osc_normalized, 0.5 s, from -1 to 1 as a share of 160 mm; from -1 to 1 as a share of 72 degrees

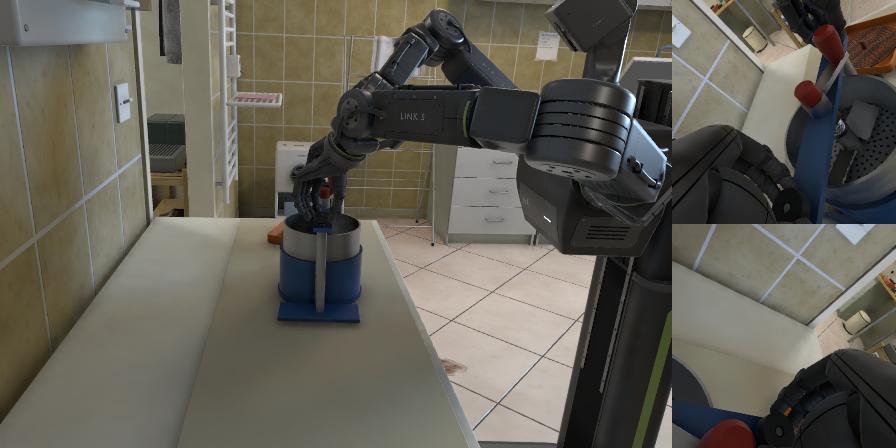R 537 -58 998, 1 0 -100, 88 -48 1, 21, tips 14 23 104, 18 57 105, 3 56 105, -11 52 102, -23 54 92. L 534 140 998, -1 1 -100, -69 72 2, 20, tips 14 -24 104, 18 -57 105, 3 -58 105, -11 -53 102, -23 -55 92. Base. Camera 538 997 1275, -3 -95 -32, -100 1 4

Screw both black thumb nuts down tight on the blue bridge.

[0.001, 0.002, -0.005, -0.004, -0.003, 0.260, 0.26, -0.003, -0.055, 0.004, 0.003, 0.044, 0.001, -0.002, 0.042, 0.003, 0.000, 0.035, 0.000, -0.001, 0.028, 0.000, 0.000, -0.001, -0.003, -0.002, -0.001, 0.261, 0.29, 0.002, 0.057, 0.004, 0.002, -0.041, 0.006, 0.001, -0.025, 0.002, 0.000, -0.034, 0.000, 0.000, -0.028, 0.000, 0.000, 0.000, 0.000]
